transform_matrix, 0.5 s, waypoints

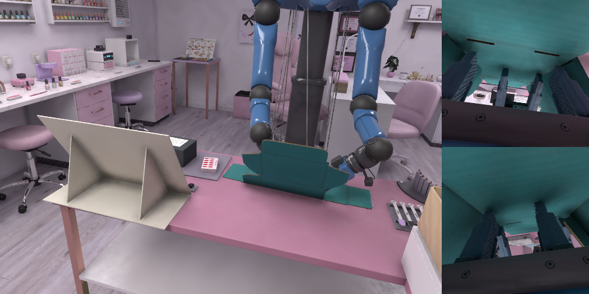R 541 18 21, 4 68 -73, -100 6 0, 49. L 527 87 27, -6 -70 -71, 100 -9 0, 94. Base. Camera 1532 0 546, -89 -24 -39, -28 96 4
right matrix: -0.041 -0.998 0.043 0.541 -0.730 0.059 0.681 0.018 -0.682 -0.003 -0.731 0.021; gripper: 0.049
left matrix: 0.061 0.996 -0.063 0.527 0.710 -0.088 -0.698 0.087 -0.701 -0.003 -0.713 0.027; gripper: 0.094
base: 0.000 0.000 0.000

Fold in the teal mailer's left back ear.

right matrix: -0.042 -0.998 0.036 0.537 -0.743 0.056 0.667 0.019 -0.668 0.001 -0.744 0.007; gripper: 0.050
left matrix: 0.060 0.996 -0.065 0.529 0.709 -0.089 -0.700 0.084 -0.703 -0.004 -0.711 0.027; gripper: 0.084
